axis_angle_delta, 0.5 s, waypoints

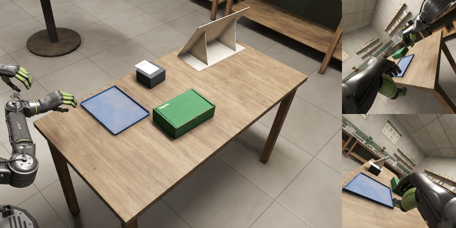R 557 52 966, 64 5 -76, 76 8 65, 27, tips 15 26 124, 21 68 125, 4 68 125, -13 69 122, -27 71 109. L 405 275 952, 39 -27 -88, -72 50 -47, 44, tips 15 -17 125, 21 -76 125, 4 -77 125, -13 -78 121, -28 -79 109. Base. Camera 414 -1044 1921, 37 62 -69, 88 -47 5

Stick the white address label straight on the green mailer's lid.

right position: 0.0 0.0 0.0; gripper: 2.8; thumb: 0.0 0.0 0.0; index: 0.0 0.0 0.1; ring: 0.0 0.0 0.0; little: 0.0 0.0 0.0
left position: 0.0 0.1 0.0; gripper: 4.4; thumb: 0.0 0.0 0.0; middle: 0.0 0.0 0.0; ring: 0.0 0.0 0.0; little: 0.0 0.0 0.0
base: 0.6 12.3 -7.7
